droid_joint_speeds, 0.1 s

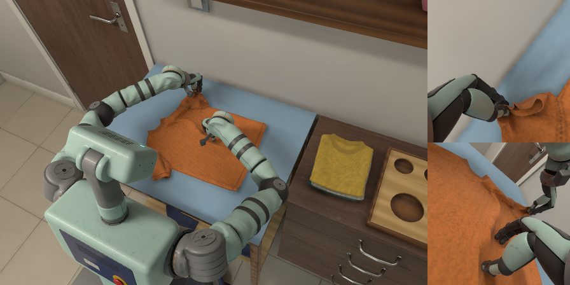R joints 75 32 -55 89 80 -72 32, 569 28 14, 0 0 -100, 58 82 0, 44, tips 12 11 104, 18 68 106, 3 68 106. L joints 81 42 -56 63 70 -64 51, 740 170 38, 8 -1 -100, -99 15 -8, 0, tips 13 -32 105, 18 -42 105, 3 -38 105. Torso joints 159. Base. Camera -55 -434 1125, 45 32 -83, 46 -88 -10

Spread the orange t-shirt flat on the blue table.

[0.00, 0.00, 0.00, 0.00, 0.00, 0.00, 0.00, 0.45, 0.000, 0.000, 0.000, 0.000, 0.000, -0.011, 0.000, 0.000, 0.000, 0.00, -0.06, 0.00, -0.13, -0.01, 0.08, -0.10, 1.00, 0.000, 0.000, 0.000, 0.000, 0.000, 0.000, 0.000, 0.000, 0.000, 0.000, 0.000, 0.000, 0.00]
